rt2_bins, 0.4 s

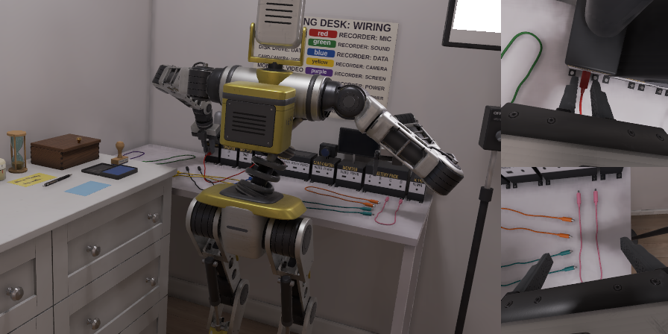R 385 -321 882, 46 8 -88, 17 -99 0, 110. L 584 447 802, 41 0 -91, -1 -100 0, 21. Base. Camera -1416 -510 1346, 90 35 -26, 38 -92 8

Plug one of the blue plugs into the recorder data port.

0 128 128 128 128 128 128 0 99 93 159 127 128 105 190 128 128 128
